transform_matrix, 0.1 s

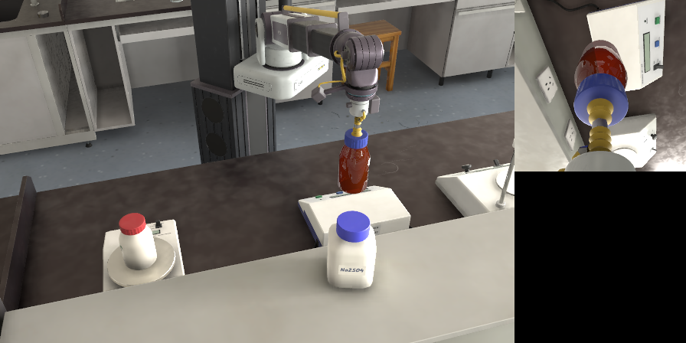R 621 -569 1202, 0 0 -100, -78 63 0, 0. Camera 1039 -1507 1837, -49 65 -59, 82 58 -4
matrix: -0.627 -0.779 -0.002 0.621 -0.779 0.627 -0.001 -0.569 0.002 0.000 -1.000 1.202; gripper: 0.000

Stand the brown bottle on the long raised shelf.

matrix: -0.627 -0.779 0.000 0.666 -0.779 0.627 -0.003 -0.600 0.002 -0.002 -1.000 1.218
